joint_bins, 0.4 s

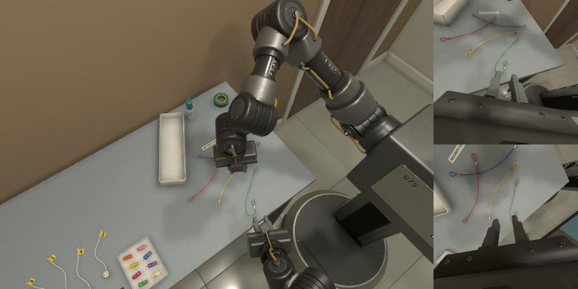R joints -30 138 35 113 -67 42 -92, 432 -370 160, -11 9 -99, -85 51 14, 27. L joints 100 -5 -105 77 -27 35 -103, 452 -222 71, -36 -68 -64, -88 47 0, 22. Torso joints 607. Camera 668 -127 920, -27 -40 -88, -82 57 -1

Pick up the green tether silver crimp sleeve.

128 131 120 80 142 166 47 72 121 119 125 123 130 122 127 50 128
